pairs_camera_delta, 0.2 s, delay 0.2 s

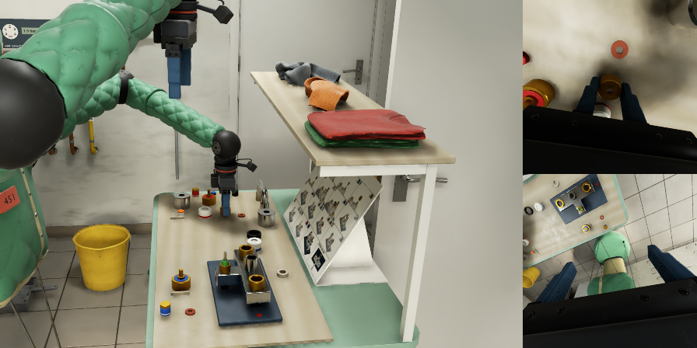R -151 -166 1065, -3 94 34, -3 34 -94, 110. L -112 109 1776, -3 94 34, 15 34 -93, 33. Camera 1593, 3 -94 -35

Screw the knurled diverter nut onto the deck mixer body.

R: position x=+0 y=+0 z=-1 | L: position x=+6 y=+3 z=-86 rotation rx=+0.2 ry=-9.3 rz=-3.3 grip=-9
